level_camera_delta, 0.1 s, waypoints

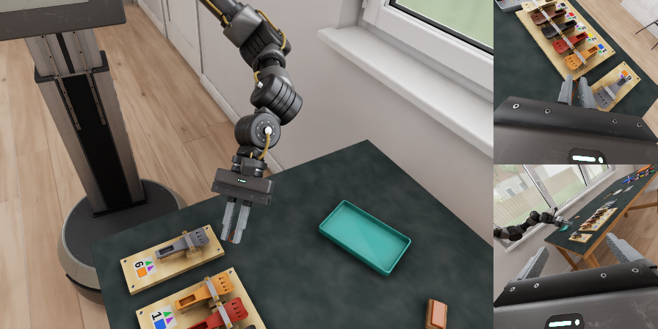R -567 478 442, 98 7 -21, -22 27 -94, 110. L -23 590 411, -23 65 -72, -95 2 32, 13. Camera 1480, 1 70 72, 100 -1 0

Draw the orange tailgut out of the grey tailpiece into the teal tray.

R500500500 L602498522497463501498
